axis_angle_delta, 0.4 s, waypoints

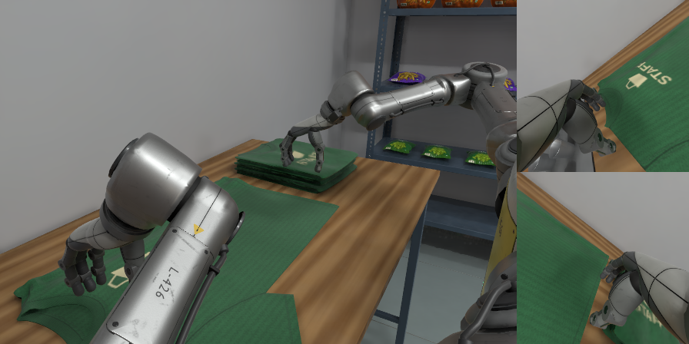R 581 -337 117, 4 0 -100, 100 0 4, 71, tips 11 7 134, 25 94 135, 7 95 135, -11 95 131. L 578 275 118, 3 0 -100, -100 -1 -3, 71, tips 11 -7 134, 25 -94 136, 7 -94 135, -12 -95 132. Base. Camera 164 565 475, 49 -80 -36, -85 -52 0

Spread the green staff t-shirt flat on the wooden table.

right position: 0.0 -0.4 -10.0; gripper: 7.2; thumb: 0.0 0.0 0.0; index: 0.0 0.0 0.0; middle: 0.0 0.0 0.0; ring: 0.0 0.1 0.0
left position: -0.1 -0.8 -10.1; rotation: -0.85 0.46 -0.25 0.1; gripper: 7.1; thumb: 0.0 0.0 0.0; index: 0.0 0.0 0.0; middle: 0.0 0.0 0.0; ring: 0.0 0.0 0.0
base: 0.0 0.0 0.0
